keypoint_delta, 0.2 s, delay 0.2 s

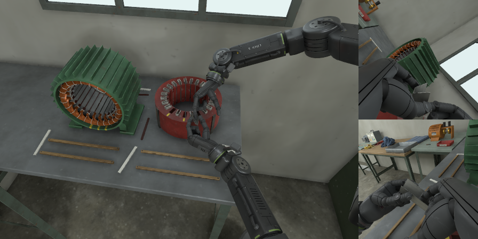R 92 572 534, 16 62 -77, -98 5 -17, 46, tips 13 -2 105, 13 78 106, 5 36 62, -8 34 55, -18 33 50. L 53 561 502, -10 -24 96, 99 0 10, 8, tips 13 -25 105, 13 -54 105, 5 -37 57, -8 -34 51, -18 -33 46. Base. Camera 742, 0 75 67, 100 0 0

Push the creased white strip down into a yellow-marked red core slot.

R497470527504499501496499500t500501500i500499500m500500500r500500500l500500500 L500500500492500499508500501t500492498i500505499m500500503r500500502l500500502 B500500500
